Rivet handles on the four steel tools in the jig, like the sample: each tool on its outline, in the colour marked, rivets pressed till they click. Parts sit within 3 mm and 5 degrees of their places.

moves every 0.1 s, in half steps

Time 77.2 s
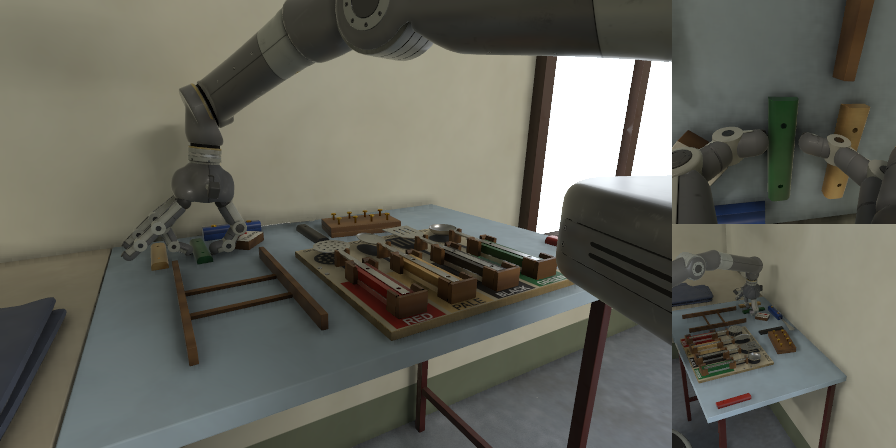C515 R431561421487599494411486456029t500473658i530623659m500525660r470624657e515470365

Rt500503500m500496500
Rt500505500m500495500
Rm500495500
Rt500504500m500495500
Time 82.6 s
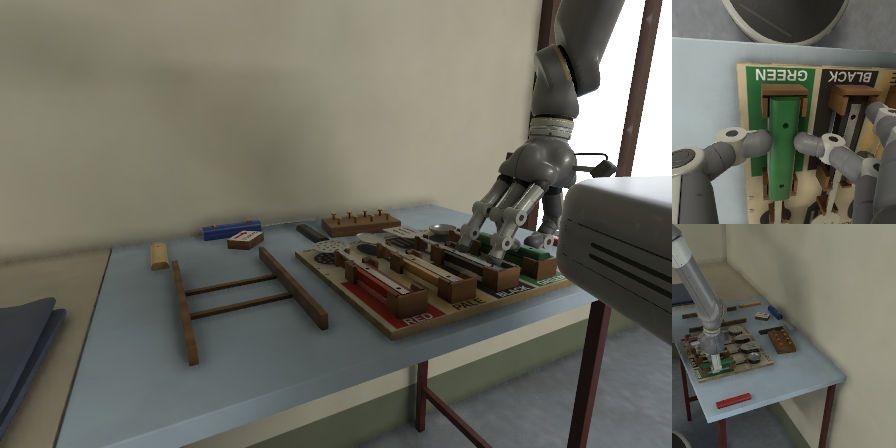C515 R573552393483598492412481457021t500476658i530594676m500520661r470597676e587399348

R493478501t500496500m500504500
R479464504t500497500i500511495m500505500r500510494
R445470508i500520489r500516490
R414484515502500501500m500502499r500520487
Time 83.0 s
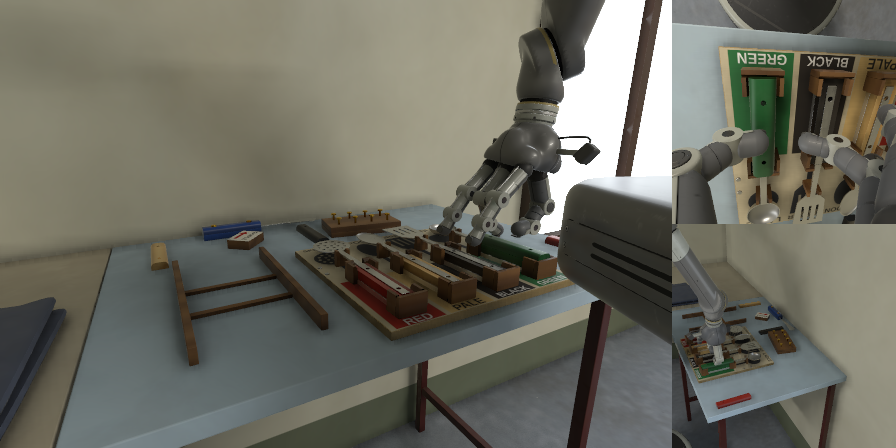C515 R564545395483598492412481457029t500473657i530608669m500525661r470608669e585397343

R400496518502502501500i500515490r500516489
R396500517504502501500i500511492r500512491
R399502516506500502500i500509493r500507494
R398502518506500502500i500507495r500505496
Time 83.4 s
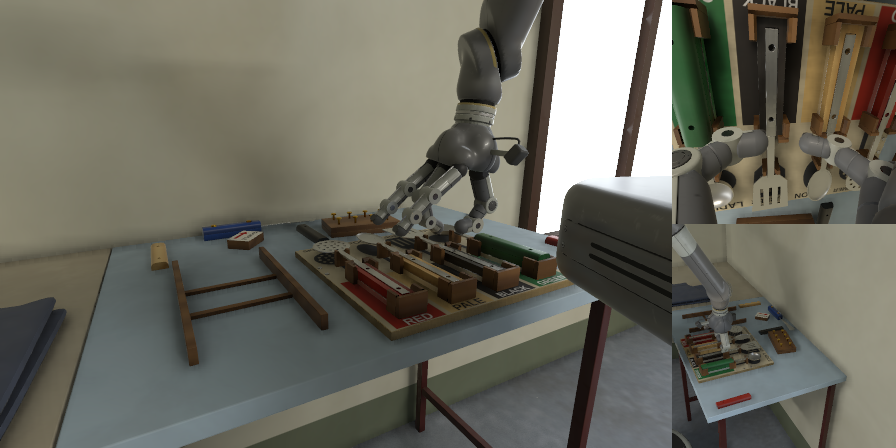C515 R541546398482598495411482457030t500472657i530621660m500525660r470623659e578399346

R398502518505500504500
R398502518505500504500i500502498e454516512
R399502516505500504500
R399502516506500502500
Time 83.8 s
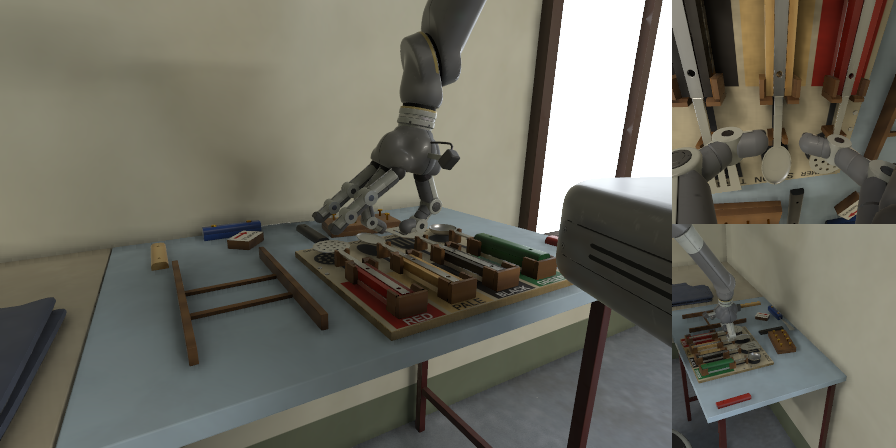C515 R518546402480598498412482457030t500472657i530624657m500525660r470625657e568403349

R400502518506502502500
R400502518505502504500
R399502516505500504500
R401502517507500503500
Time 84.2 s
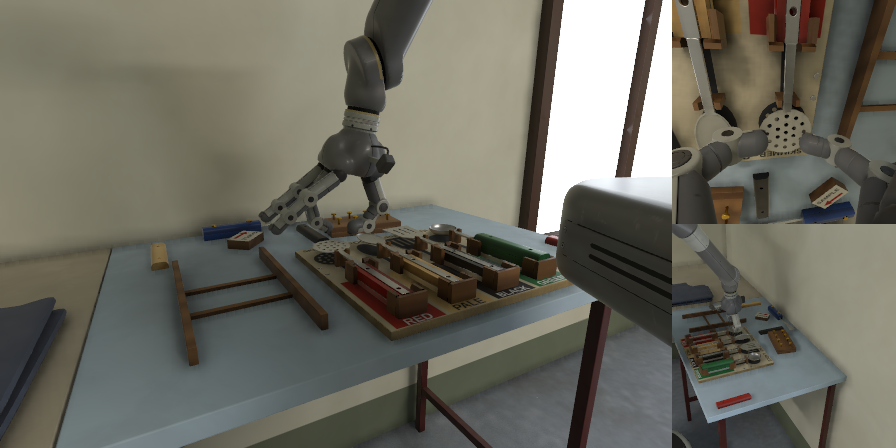C515 R496547406479598502412482457030t500472657i530624657m500525660r470625657e556408352

R401502517507500503500e444528501
R398502518505500504500e441532502
R400502518505500504500
R401502517506502502500
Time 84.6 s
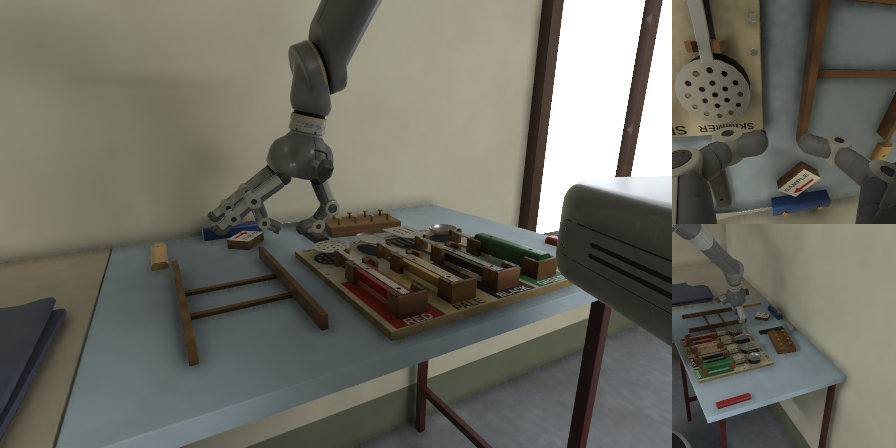C515 R473547410478597505412482457030t500472657i530624657m500525660r470625657e543415352

R401502517507502503500
R398502518
R400502518506500502500
R400502518507500503500
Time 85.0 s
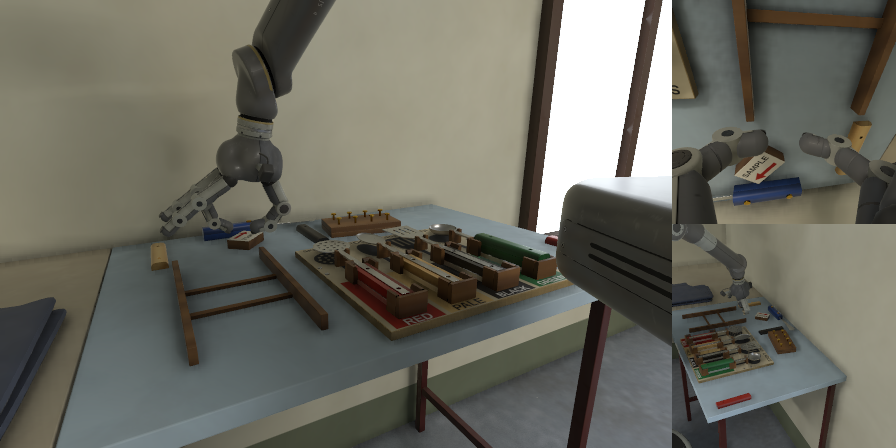C515 R451548414477597509411483457030t500472657i530624657m500525660r470625657e531426353

R401502517507500505500
R400502518505500504500
R400502518505500504500
R403502517506500502500
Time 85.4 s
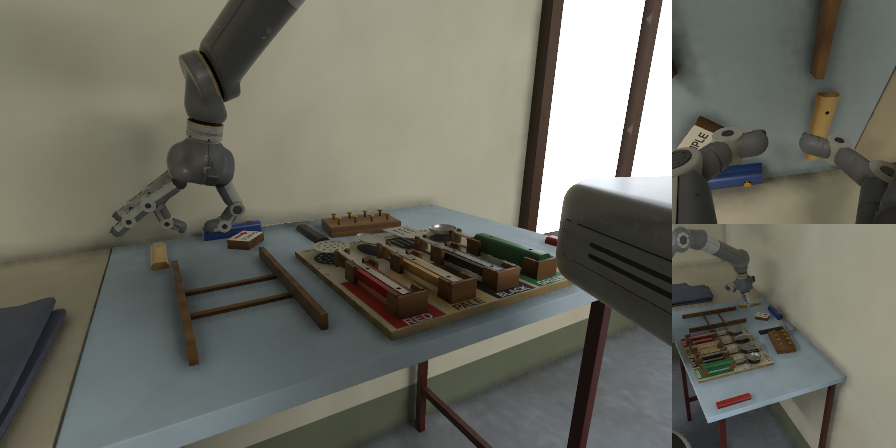C515 R428548418475596512412483457030t500472657i530624657m500525660r470625657e519441354

R416506516506500502500
R430510513
R439512512
R453520509501500503500
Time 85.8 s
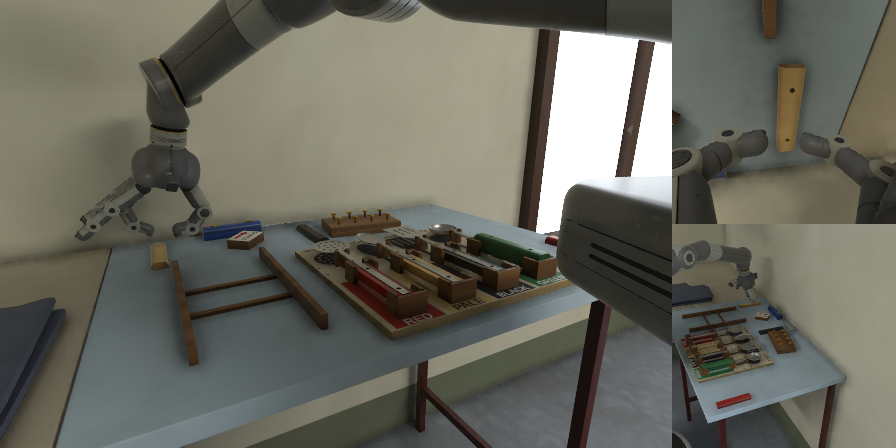C515 R413551420475596514412484456030t500472657i530624657m500525660r470625657e510462356

R467528506
R483518504
R495506502501500503500
hold
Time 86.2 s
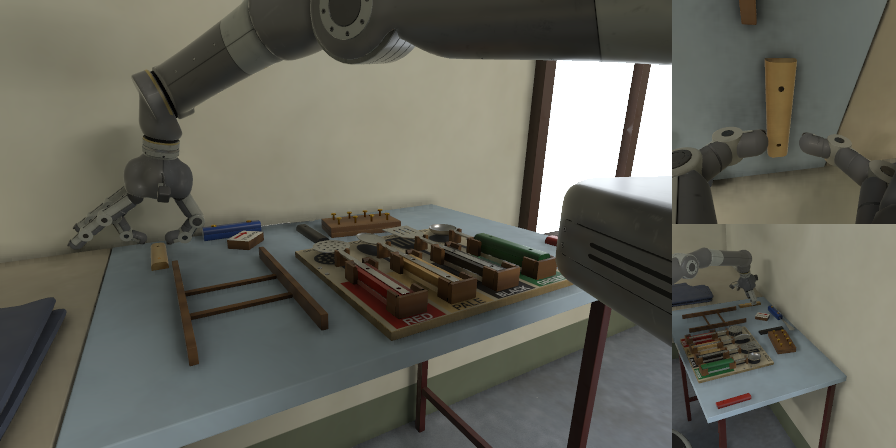C515 R410554421474596514412483457030t500472657i530624657m500525660r470625657e508472357

hold
R501514503
R501528503
R499530502500502500500
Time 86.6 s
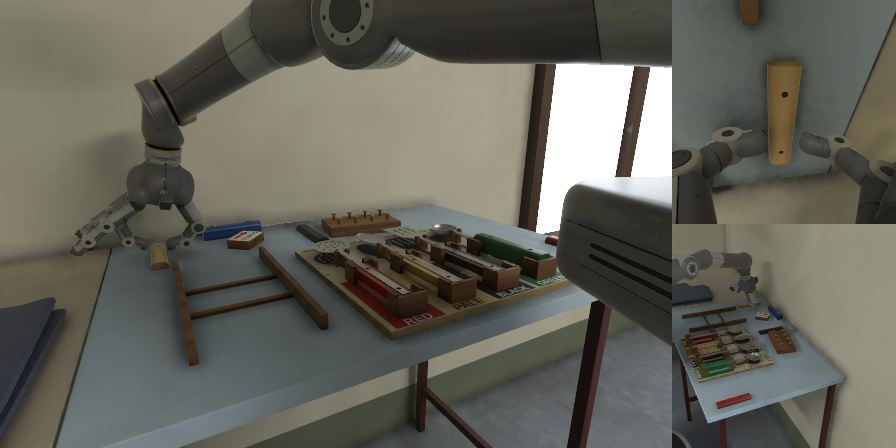C515 R410558421474596514412483457030t500472657i530624657m500525660r470625657e508474357

R500522500
R501512498
R500502500
hold
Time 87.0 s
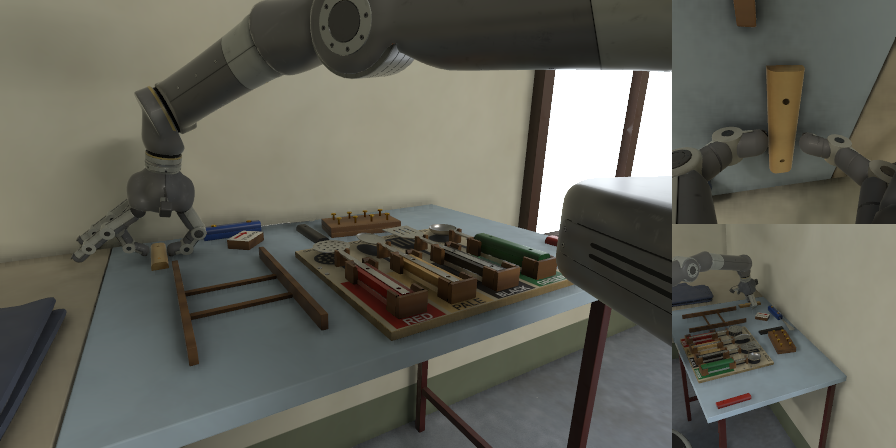C515 R410560421474596515411483457030t500472657i530624657m500525660r470625657e508476357

Rt500504500m500496500
Rt500505500m500495500
Rm500495500
Rt500503500m500495500
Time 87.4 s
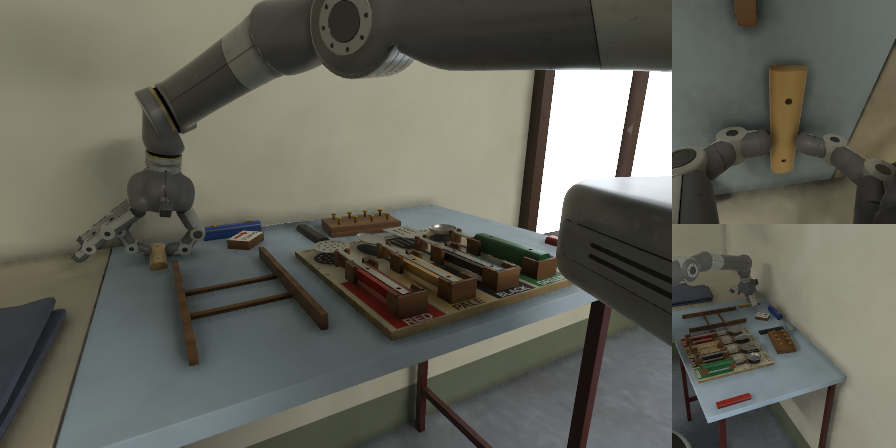C515 R410560421474596515411483457021t500476658i530624657m500521660r470625657e508476357

Rt500503500m500495500
Rt500499500i500499501m500497499
Rt500501498i500496503m500495497r500497503
Rt500503497i500493506m500492495r500492507
R502498501i500492506m500493496r500491508
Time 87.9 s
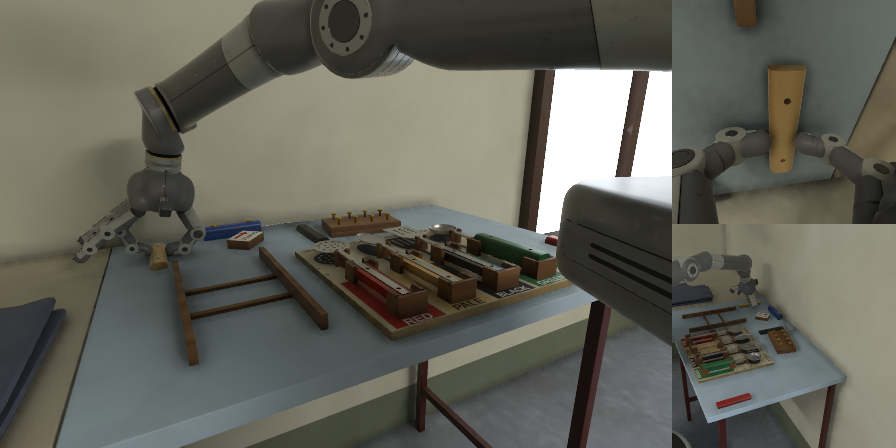C515 R410560421474596514411483457021t500476657i530621660m500520660r470622660e508476357

R503478499t500506498i500492506m500492496r500491507
R507458499i500492506r500491507
R522452494i500492505r500492505
R537462487i500492505r500493505e514404480
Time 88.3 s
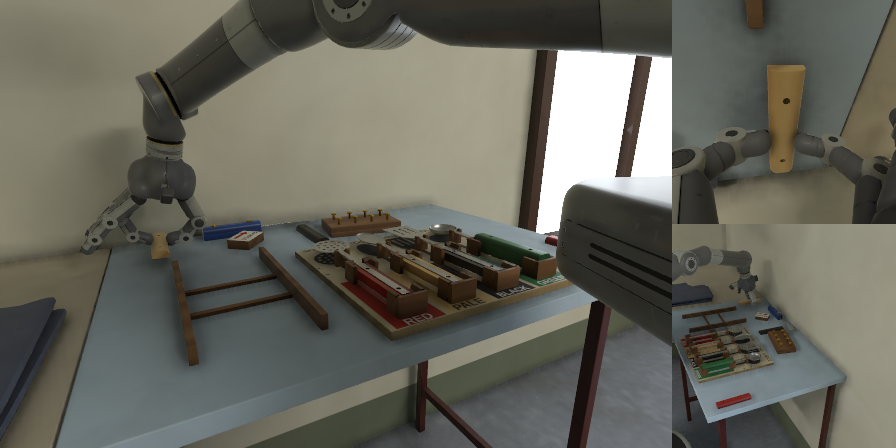C515 R412554421474596515411483457021t500476658i530611667m500520660r470611668e509466356

R545466484i500492505
R555472481i500493504r500495503
R569484478i500493504r500500499
R581492474i500493504r500501499
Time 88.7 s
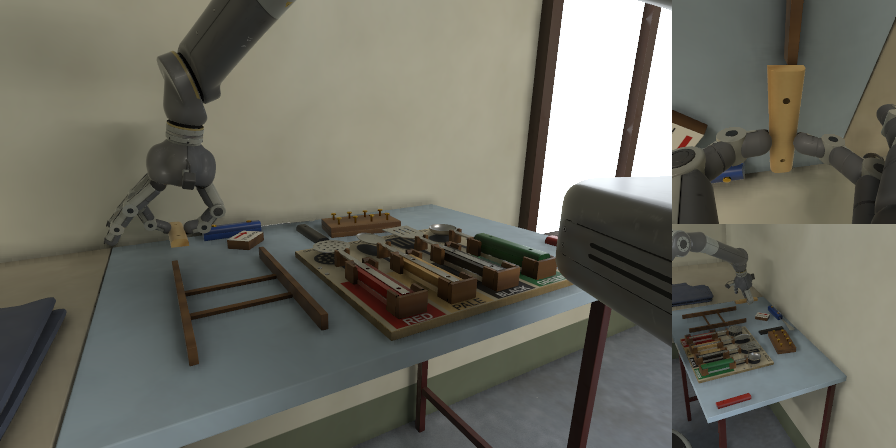C515 R424548417474595515411482457021t500476658i530602672m500520660r470604672e515444352

R589494471i500494503r500498501
R595496467i500494503r500494503
R599498466
R601498467
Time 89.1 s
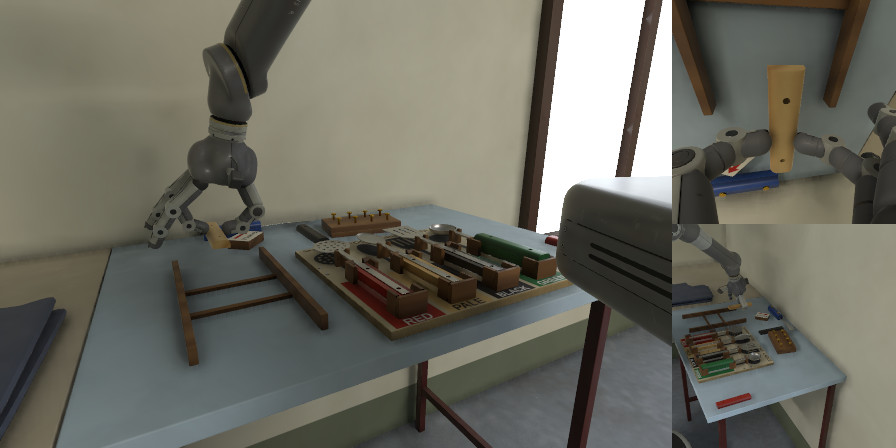C515 R445547410473595515411482457021t500476658i530595676m500520660r470601674e527426348

R599498466m500492497r500496502e552442482
R599498468r500495502e550446481
R599498468e553450485
R599496468e557454486
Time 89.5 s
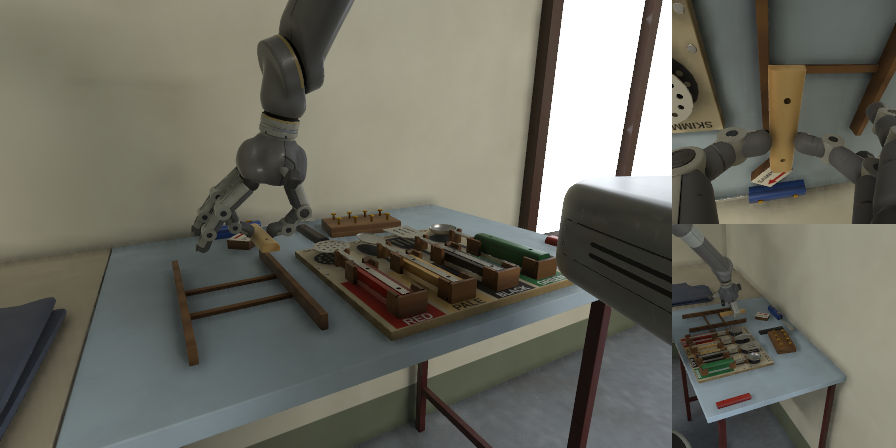C515 R467546403474595515411482457021t500476658i530595676m500520661r470596676e540413344

R599498466e559458487
R597498468e557462486
R597498468e558464484
R599496468e560466485
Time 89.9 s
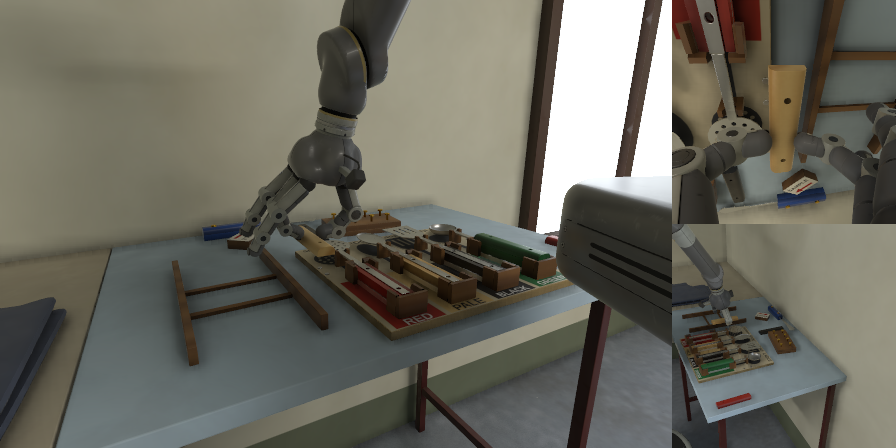C515 R489546395474595515411482457021t500476658i530595676m500520661r470595676e553404341

R599496468e562470484
R597498468e563474482
R597498468e562476479
R597498468e560476479
